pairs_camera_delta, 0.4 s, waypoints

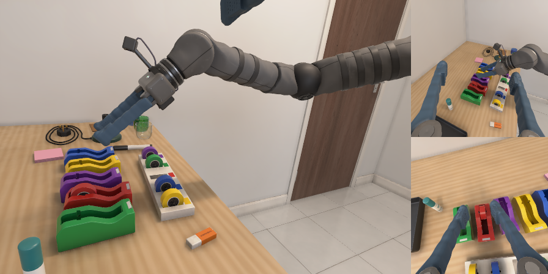R -206 -12 500, -73 67 -7, -39 -33 86, 44. L -18 -154 255, -72 -1 69, 69 -7 72, 124. Camera 355, 8 -94 -33

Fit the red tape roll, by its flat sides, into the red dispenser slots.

done
